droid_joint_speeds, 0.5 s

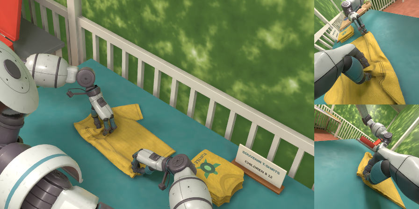R joints 68 59 -62 109 120 -47 -71, 571 -114 31, 0 42 -91, 0 91 42, 0, tips 19 55 150, 30 65 154, 6 70 154. L joints 93 55 -83 103 103 -55 -51, 640 167 27, -1 0 -100, -2 100 0, 24, tips 21 -36 153, 30 -81 154, 6 -81 154. Torso joints 444. Base. Camera -318 -859 1414, 60 45 -66, 65 -76 6

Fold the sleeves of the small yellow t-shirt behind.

[-0.02, 0.02, 0.02, -0.02, 0.03, -0.03, -0.04, 1.00, 0.000, 0.000, 0.000, 0.000, 0.000, 0.000, 0.000, 0.000, 0.000, 0.00, 0.00, 0.00, -0.01, 0.01, -0.01, -0.02, 0.69, 0.001, 0.008, 0.000, 0.000, -0.010, 0.000, 0.000, -0.010, 0.000, 0.000, 0.000, 0.000, 0.000]
